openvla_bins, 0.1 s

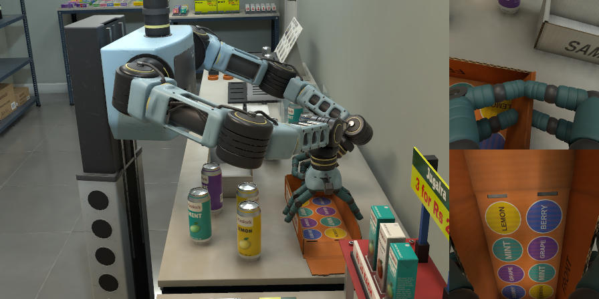R 237 163 1373, 4 93 36, -100 4 2, 112, tips 19 -85 119, 19 84 120, -19 85 119, -19 -85 120. L 188 89 1545, -74 63 22, -16 -48 86, 0, tips 19 5 104, 19 -5 105, -19 -13 106, -19 11 104. Base. Camera 699, -3 -93 -36

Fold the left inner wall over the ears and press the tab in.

128 128 128 128 128 128 254 128 128 128 128 128 128 128 128 128 128 128 128 128 124 127 128 128 128 0 128 128 128 128 128 128 128 128 128 128 128 128 128 128 128
